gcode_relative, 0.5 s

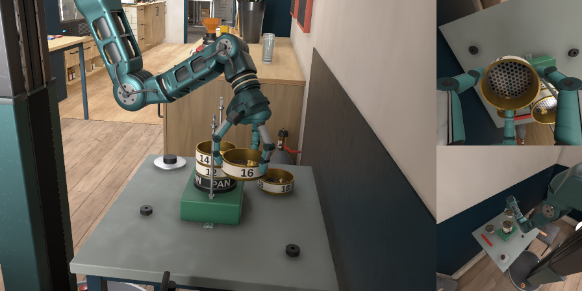R 480 -142 192, 0 -1 -100, -67 75 -1, 98, tips 0 -56 152, 51 29 152, -50 29 153. Base. Camera 471 -1029 561, -6 93 -36, 100 8 4

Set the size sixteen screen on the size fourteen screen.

G91 G1 X0.1 Y94.1 Z29.9 A0.0 B0.0 C0.4 S83.4
